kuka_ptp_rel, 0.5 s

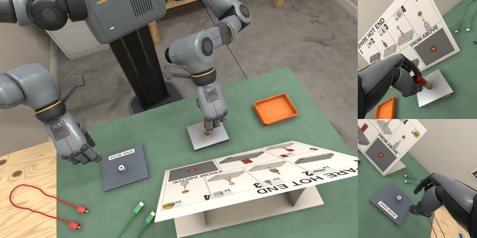R joints 8 119 -11 123 -97 42 -131, 481 -301 149, 5 -1 -100, 100 -8 5, 20, tips 17 21 124, 26 71 125, 6 44 75, -13 40 67. L joints 40 32 -46 117 21 -90 55, 561 26 94, 5 -1 -100, -99 16 -5, 6, tips 14 -30 123, 25 -62 125, 6 -44 69, -13 -40 61. Torso joints 623. Base. Camera 782 -133 653, -45 14 -88, 50 86 -11

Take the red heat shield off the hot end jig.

R: PTP_REL {A1 0.09, A2 0.13, A3 -0.07, A4 0.07, A5 0.06, A6 -0.05, A7 0.06}
R: GRIP(19.8)
L: PTP_REL {A1 -3.28, A2 6.17, A3 8.80, A4 3.31, A5 5.99, A6 0.53, A7 -6.36}
L: GRIP(0.0)
L: SET_thumb({thumb_x 1.0, thumb_y -0.1, thumb_z 0.5})
L: SET_middle({middle_x 0.0, middle_y 0.0, middle_z -3.2})
L: SET_ring({ring_x -0.1, ring_y -1.0, ring_z -2.1})
